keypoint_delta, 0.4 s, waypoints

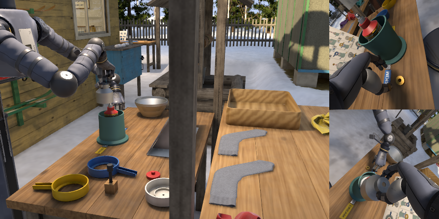R -300 302 1403, -1 100 0, 16 0 99, 38, tips 15 19 124, 24 72 125, 7 73 125, -10 43 56, -22 42 51. L -288 530 1600, 0 100 0, -27 0 96, 45, tips 15 -17 125, 24 -76 125, 6 -77 125, -10 -40 66, -22 -39 60. Base. Camera 614, 0 29 96, 100 1 0

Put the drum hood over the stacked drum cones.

R517512545503501515500501486t500510498i499496499m500495499r499500500l501500501 L484537508506501498499501505t500500500i500500500m500500500r500500500l500500500 B500500500
